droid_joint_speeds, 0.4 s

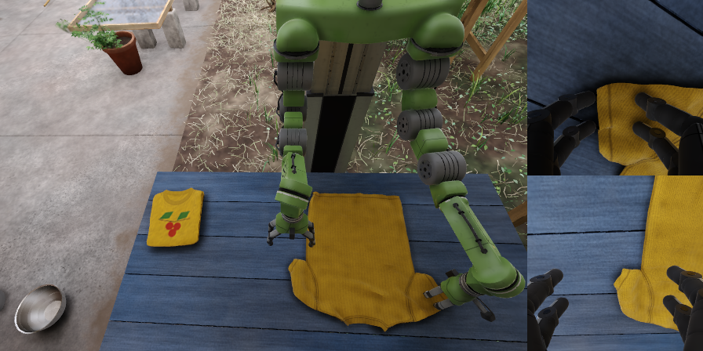R joints 1 -5 84 43 71 -160 -20, 538 -206 929, 9 0 -100, 1 100 0, 112, tips 18 -64 147, 18 64 147, -18 64 147, -18 -63 147. L joints 8 41 33 20 41 -116 147, 671 266 816, 2 -4 -100, 44 -90 4, 42, tips 18 29 147, 18 -29 146, -18 -30 146, -18 29 146. Torso joints 627. Base. Camera 837 -229 1750, -55 -8 -83, -5 100 -6

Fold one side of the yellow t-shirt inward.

[0.00, 0.00, 0.00, 0.00, 0.00, 0.00, 0.00, 0.11, 0.000, 0.000, 0.000, 0.000, 0.000, 0.000, 0.000, 0.000, 0.000, 0.000, 0.000, 0.000, -0.02, 0.03, -0.03, -0.02, -0.01, 0.02, 0.01, 0.78, 0.000, -0.016, -0.001, 0.000, 0.005, 0.000, 0.000, 0.009, 0.000, 0.000, -0.010, 0.000, 0.000, 0.000, 0.000, 0.000]
